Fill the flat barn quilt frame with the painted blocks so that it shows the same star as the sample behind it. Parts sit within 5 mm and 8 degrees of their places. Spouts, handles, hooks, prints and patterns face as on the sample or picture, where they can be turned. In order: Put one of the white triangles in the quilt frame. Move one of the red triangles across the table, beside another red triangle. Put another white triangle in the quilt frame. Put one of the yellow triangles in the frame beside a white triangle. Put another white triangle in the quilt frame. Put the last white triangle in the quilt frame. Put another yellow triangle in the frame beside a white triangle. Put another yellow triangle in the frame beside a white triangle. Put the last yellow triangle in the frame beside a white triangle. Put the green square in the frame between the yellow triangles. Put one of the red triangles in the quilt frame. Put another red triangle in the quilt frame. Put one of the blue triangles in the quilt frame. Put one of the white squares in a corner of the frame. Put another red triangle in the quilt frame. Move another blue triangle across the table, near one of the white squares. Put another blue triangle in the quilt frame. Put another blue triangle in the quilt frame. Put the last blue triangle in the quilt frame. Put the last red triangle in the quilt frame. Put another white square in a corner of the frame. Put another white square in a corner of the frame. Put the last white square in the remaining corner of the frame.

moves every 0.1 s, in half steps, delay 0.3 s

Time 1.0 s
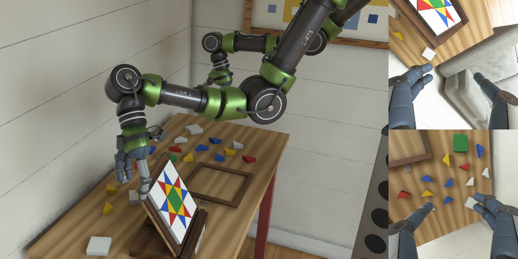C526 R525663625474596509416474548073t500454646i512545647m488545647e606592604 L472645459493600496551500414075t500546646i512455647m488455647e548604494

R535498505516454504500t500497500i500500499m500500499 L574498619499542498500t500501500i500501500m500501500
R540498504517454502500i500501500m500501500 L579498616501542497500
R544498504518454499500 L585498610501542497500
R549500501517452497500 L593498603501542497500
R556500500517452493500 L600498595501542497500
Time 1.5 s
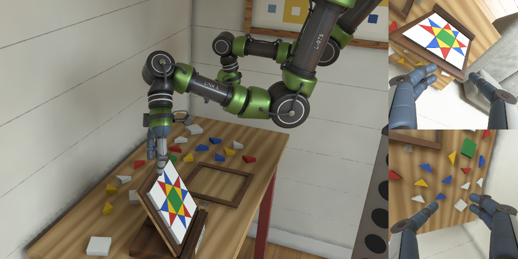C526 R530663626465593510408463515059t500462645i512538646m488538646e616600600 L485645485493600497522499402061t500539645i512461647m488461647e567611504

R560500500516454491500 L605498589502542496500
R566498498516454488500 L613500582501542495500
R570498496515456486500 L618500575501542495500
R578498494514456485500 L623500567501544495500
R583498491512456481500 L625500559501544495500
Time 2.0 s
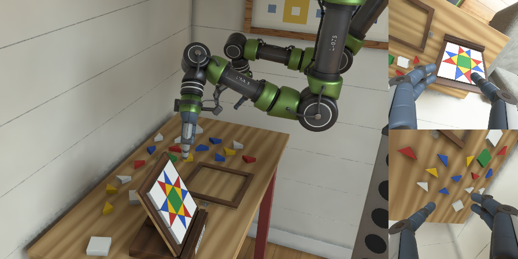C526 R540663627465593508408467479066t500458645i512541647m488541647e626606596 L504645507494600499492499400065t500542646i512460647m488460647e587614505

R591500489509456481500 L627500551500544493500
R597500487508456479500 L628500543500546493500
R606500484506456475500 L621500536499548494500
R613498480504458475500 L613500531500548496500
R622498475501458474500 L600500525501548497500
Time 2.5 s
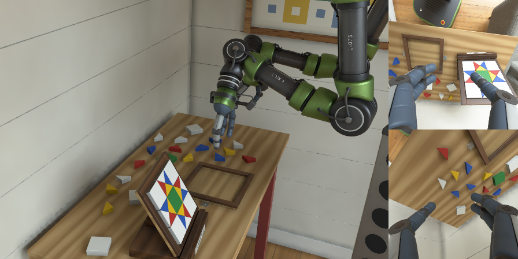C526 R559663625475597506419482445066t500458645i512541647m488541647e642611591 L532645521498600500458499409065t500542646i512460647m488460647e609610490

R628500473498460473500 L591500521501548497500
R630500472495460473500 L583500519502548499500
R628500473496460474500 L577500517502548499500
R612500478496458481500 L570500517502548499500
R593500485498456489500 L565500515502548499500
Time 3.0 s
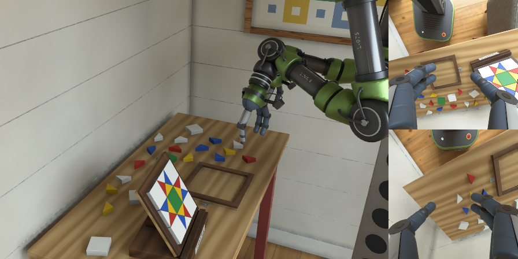C526 R581663621490599503435495424066t500458645i512541647m488541647e657613587 L551645526500600499432499427065t500542646i512460647m488460647e613604472

R578502491500452496500 L561500513501548497500
R570506496501450497500 L557500510501548497500
R563512498500454500500 L552500509499544498500
R555518498500460500500 L545500509500538500500
R542522496500470500500 L534500506500530500500
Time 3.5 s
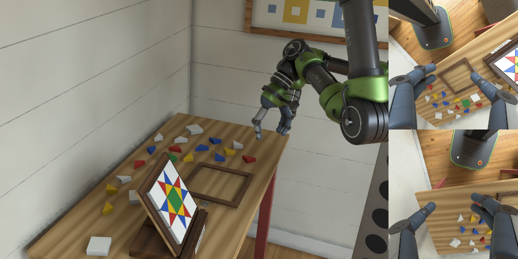C526 R603663618500600500462500408066t500458645i512541647m488541647e678612582 L565645530500600500411500455065t500542646i512460647m488460647e601599455

R528526497500480500500 L524500505502522499500
R515520498500488500500 L514500504
R507512500 L506500503500506500500
L503498501
hold
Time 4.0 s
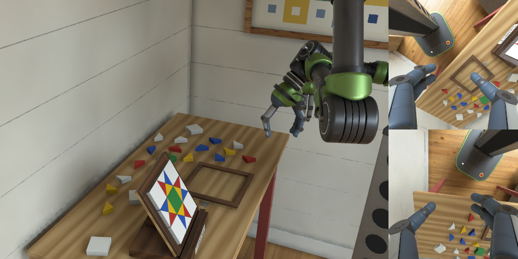C526 R612668617500600500485500401066t500458645i512541647m488541647e692609578 L572645531500600500403500477065t500542646i512460647m488460647e586596450

hold
hold
B501500501
B506500505
R500500500 B516499512
B528499521
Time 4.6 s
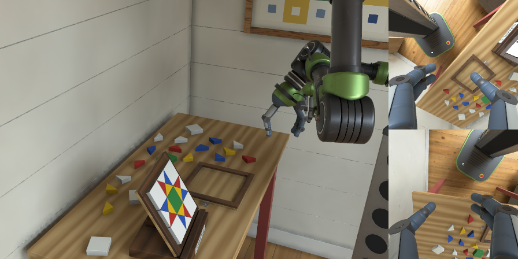C526 R613669617500600500487500401066t500458645i512541647m488541647e693608578 L573645532500600500402500478065t500542646i512460647m488460647e584596450

B538499529
B547499535
L492502507 B553499539
B558499543
B560499545
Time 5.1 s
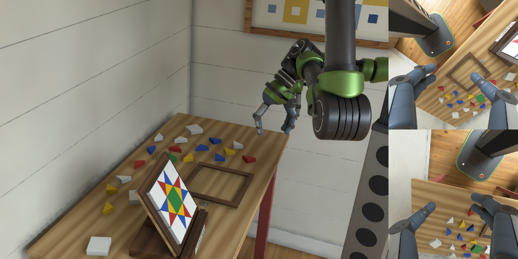C526 R597668624500600500494500400066t500458645i512541647m488541647e682608588 L564645535499600500404500471065t500542646i512460647m488460647e582596454

B560500546
B557500544
B553499541
B548499536
B540499530
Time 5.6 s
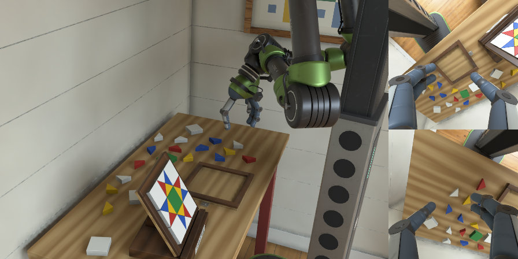C526 R558669637500600500511500401066t500458645i512541647m488541647e649608615 L539645544500600500410500456065t500542646i512460647m488460647e571596466

B531499523
B520499516
B509500508
hold
hold
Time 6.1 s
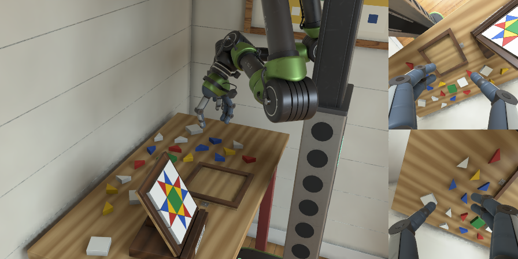C526 R529669642501600500522500402066t500458645i512541647m488541647e621608632 L521645547500600500416500446065t500542646i512460647m488460647e561596474

hold
hold
hold
hold
hold
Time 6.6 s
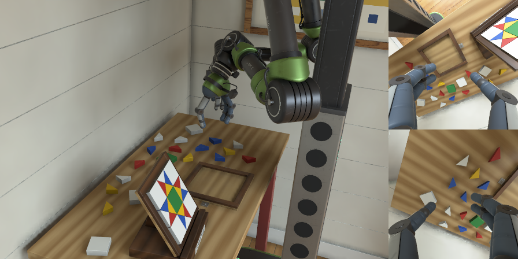C526 R529668641500600500523500403066t500458645i512541647m488541647e618608633 L522645546500600500416500445065t500542646i512460647m488460647e561596474

hold
hold
R508498498500506500500t500503500i500498500m500498500 L492500502t500498500i500502500m500502500
R512500497500512500500t500511500i500489500m500489500 L478500506500502500500t500495500i500505500m500505500
R518500494500522500500t500512500i500488500m500488500 L453500511500504500500
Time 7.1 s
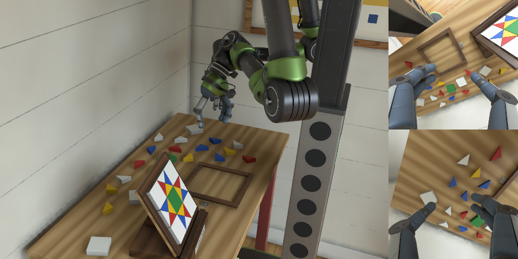C526 R528669641501600500523500403066t500458645i512541647m488541647e618608633 L521645547500600500416500445065t500542646i512460647m488460647e561596475

R525502492500530500500t500512500i500488500m500488500 L435500515500506500500t500495500i500505500m500505500
R532504491500540500500t500505500i500496500m500496500 L419502520500506500500t500495500i500505500m500505500
R538506489500544500500t500504499i500496499m500496499 L410506520501508502500t500498500i500501500m500501500
R540510488500548500500t500503500i500496500m500496500 L403508520499508503500t500496499i500504499m500504499
R540514488500548500500t500505500i500495500m500495500 L400512519499508503500t500497500i500503500m500503500
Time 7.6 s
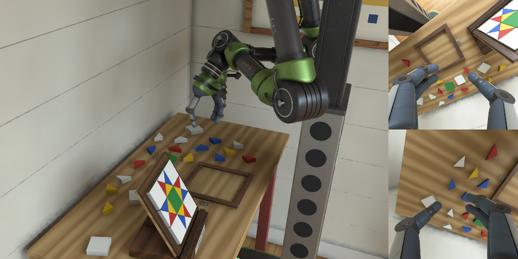C526 R532669640500600500510500400042t500470646i512529647m488529647e618608634 L514645549501600500415500447055t500536646i512465647m488465647e568598481

R539520487500550500500i500495500m500495500 L400518519499508503500t500497499i500503499m500503499
R540526488499550498500t500503499i500498499m500498499 L402522518501508502500t500500501i500501500m500501500
R540534486499550498500t500501500i500498500m500498500 L404528519501508502500t500500501
R539540487500548500500t500503500i500498500m500498500 L406534518500508500500
R538550485500548500500t500506499i500495499m500495499 L411544518500508500500
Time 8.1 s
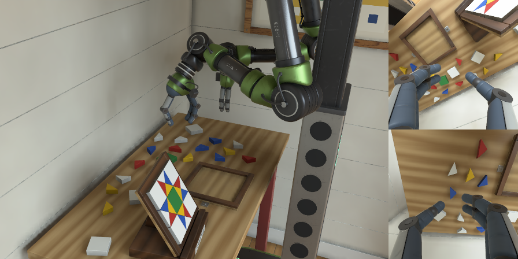C526 R540671638500600500475500403031t500476645i512524647m488524647e620607635 L494648553500600500412500452046t500532645i512469646m488469646e571606501

R538560485498548501500t500500501i500500501m500500501 L420552517501508502500t500500499
R540576486500548500500t500498500i500501500m500501500 L436556514
R542590489499546498500 L455556510501504502500
R534596491501536497500t500498500i500501500m500501500 L473546505
R526592494499526498500 L487534501
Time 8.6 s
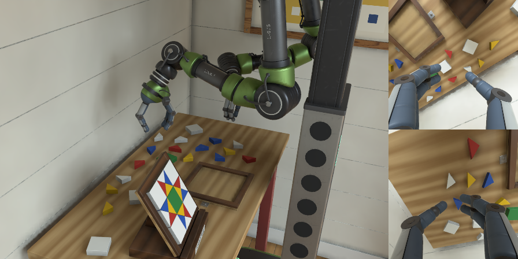C526 R547682635499600500443499418025t500479645i512521646m488521646e621607636 L475656556501600500410501457046t500532646i512469646m488469646e562611515

R514572496500514500500
R508550498 L500508500
R503528498
hold
hold
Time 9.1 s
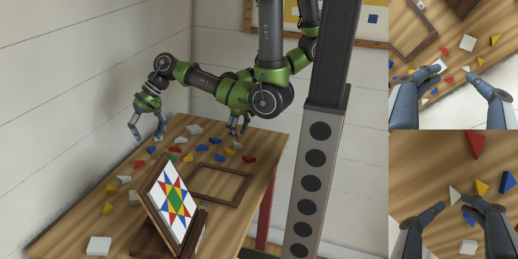C526 R553700634500600500427500432029t500476645i512522647m488522647e618608635 L470664557500600501409500458046t500532645i512469646m488469646e559612519

hold
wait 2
R497516499500502500500
R494532501
R494540501
R497536502t500504500i500496500m500496500
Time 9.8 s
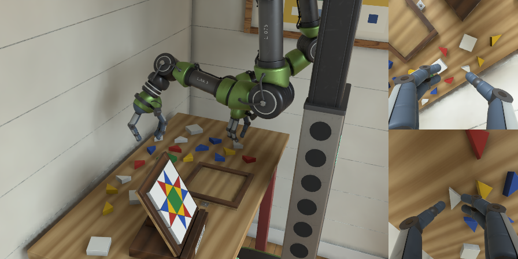C526 R553702633500600500427500432029t500476645i512522647m488522647e617608635 L470665557500600501409500458046t500532645i512469646m488469646e559612519

R500526500i500495500m500495500
R500516500t500505500i500495500m500495500
Rt500505500i500495500m500495500
Rt500505500i500495500m500495500
Rt500501500i500499500m500499500
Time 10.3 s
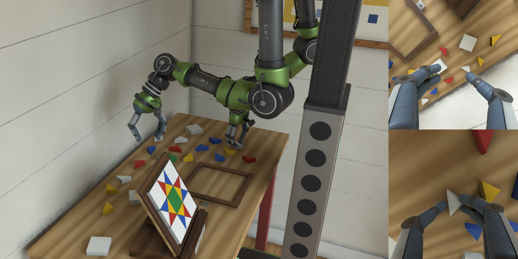C526 R552709634500600500426500432022t500480645i512519647m488519647e613610634 L470665557500600501409500458046t500532645i512469646m488469646e559612518

Rt500503499i500498499m500498499
Rt500506497i500496498m500496498
R502498499
R502484499t500506498i500495498m500494498
R501466495500502500500
R499444475500510500500
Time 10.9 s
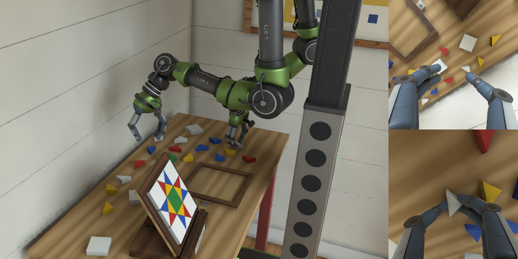C526 R552710634500600500426500432016t500483645i512516646m488516647e612610634 L470665557500600501409500458046t500532645i512469646m488469646e559612518

R495432452499518503500i500495499
R479438424495528507500
R464454403492534514500
R460474389490538515500
R466488383490542511500
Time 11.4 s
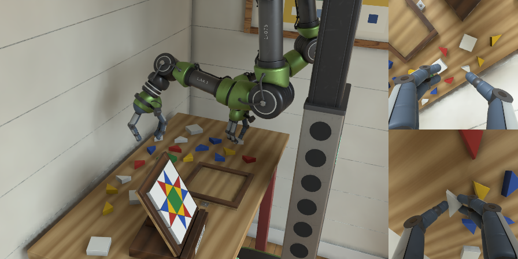C526 R552702630500600500423500436015t500483645i512516646m488516646e614609636 L470664557500600501409500458046t500532645i512469646m488469646e559612518

R481496384491546505500
R491498387492548498500
R503498391496548493500
R513500395499548487500
R518500397503546485500
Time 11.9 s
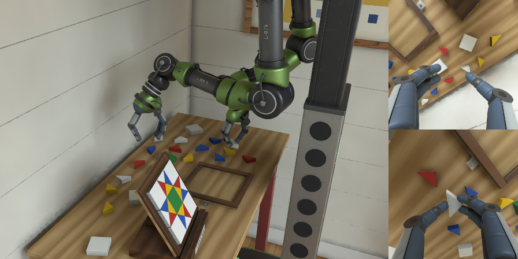C526 R545696609491600496409490459015t500483645i512515647m488516646e607611640 L470665557500600501409500458046t500532645i512469646m488469646e559612519

R517500395504546484500
R510500390503548489500
R499500384500550493500
R495504380498550497500
R493506381497548499500
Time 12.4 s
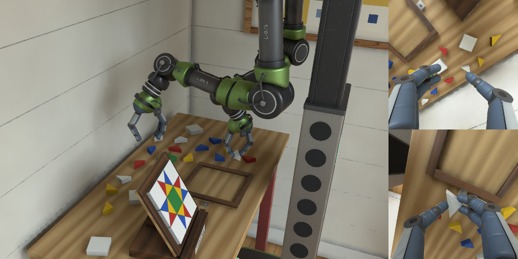C526 R548696587497600499400497491015t500483645i512515647m488516646e596613637 L470665557500600501409500458046t500532645i512469646m488469646e559612519

R493514393497544499500
R493520409497538499500
R494524434497528499500
R496522458498518501500
R500516479
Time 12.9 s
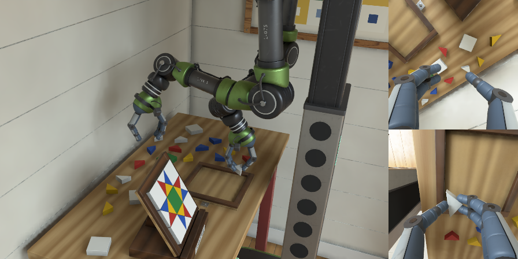C526 R547697563500600500403500525015t500483645i512515647m488516646e585614628 L470665557500600501409500458046t500532645i512469646m488469646e559612519

hold
hold
hold
hold
R500502500
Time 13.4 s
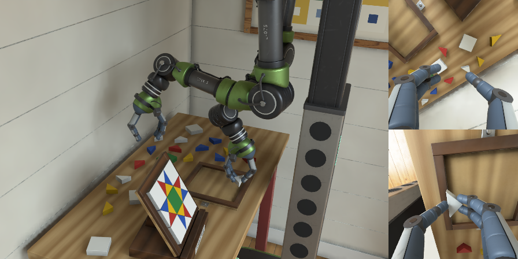C526 R546701554500600500407500537015t500483645i512515647m488516646e581613623 L470665557500600501409500458046t500532645i512469646m488469646e559612518

R498506501
R498510501500502500500
R498512501
R498514501
R500514500498500501500
R502514499
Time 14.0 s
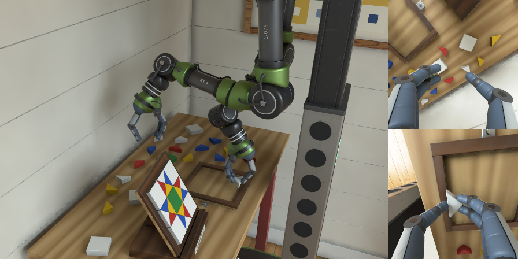C526 R546702554500600500407500538015t500483645i512515647m488516646e581613623 L470665557500600501409500458046t500532645i512469646m488469646e559612518

R502512499
R503508498
R504506500
hold
R503504501
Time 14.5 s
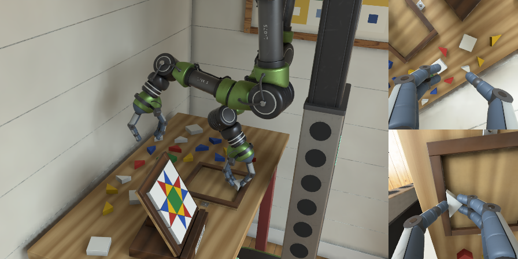C526 R546705554499600499408500538015t500483645i512515647m488516646e580613622 L470665557500600501409500458046t500532645i512469646m488469646e559612518

hold
R503504501
hold
R502504499
hold
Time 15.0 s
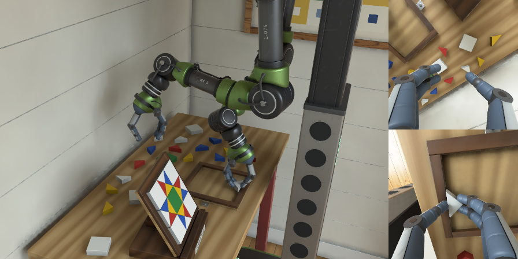C526 R546706554499600499407500538015t500483645i512515647m488516646e580613621 L470665557500600501409500458046t500532645i512469646m488469646e559612518

R502504499
hold
R503500501
hold
hold
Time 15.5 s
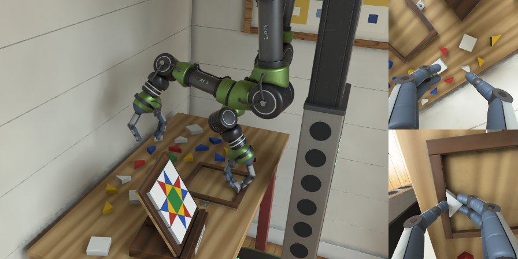C526 R546707554499600499407500538015t500483645i512515647m488516646e579613621 L470665557500600501409500458046t500532645i512469646m488469646e559612518

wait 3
R498500501
R498502501502502499500t500504499i500496498m500496499
R497502499t500501500i500499500m500499500
Rt500499500i500501500m500501500
R498502501500500500500t500498500i500502500m500502500
Rt500497500i500503500m500503500
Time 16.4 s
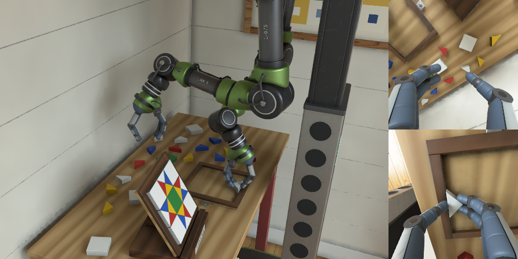C526 R546707554500600499408500538015t500483645i512515646m488516646e579613621 L470665557500600501409500458046t500532645i512469646m488469646e559612518

Rt500495500i500504500m500504500
Ri500504500m500504500
Rt500495501
hold
Rt500496501
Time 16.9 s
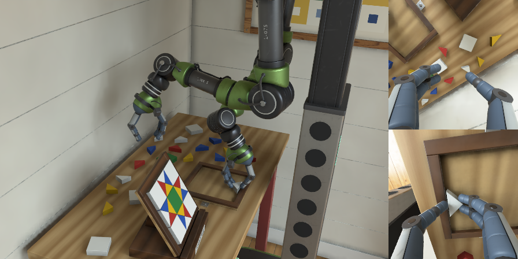C526 R545707554500600499408501539021t500481644i512519647m488519647e579613620 L470665557500600501409500458046t500532645i512469646m488469646e559612518

hold
Rt500496501
R504498500
R504486500
R504468502t500493501i500505500m500504500
R498442517500504500500t500491500i500509500m500509500
R496426540500508500500t500493500
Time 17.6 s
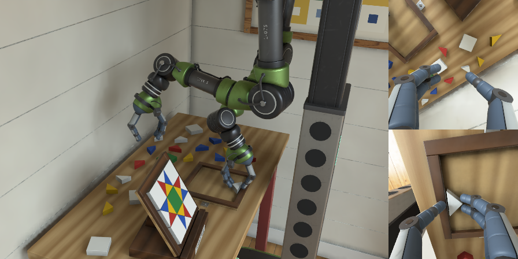C526 R546706554500600499408500539029t500476645i512522647m488522647e579613621 L470665557500600501409500458046t500532645i512469646m488469646e559612518

R492430574500514500500t500497500i500506500
R489446604500518500500
R486468626500522500500
R484484635500524500500
R483494637501526502500
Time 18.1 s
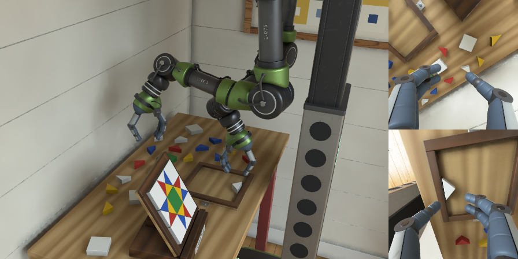C526 R544694564500600499410501544045t500468646i512531647m488531647e587614630 L470665557500600501409500458046t500532645i512469646m488469646e559612518

R484500639503526501500
R483500640503526501500
R483500640503526501500
R483500640503526501500
R484502639503526501500
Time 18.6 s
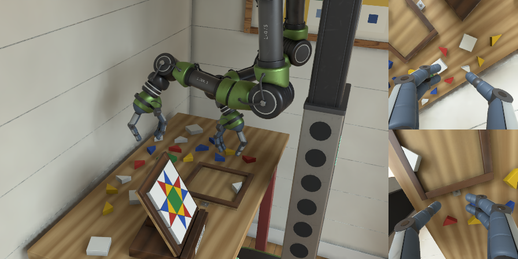C526 R540692589500600499419501558046t500468646i512531647m488531647e599613636 L470665557500600501409500458046t500532645i512469646m488469646e559612518

R483502640503526501500
R482500638503526501500 L501500502
R474500638505526504500 L497500511
R466500636505526509500 L493500523
R462502636508528509500 L483500542
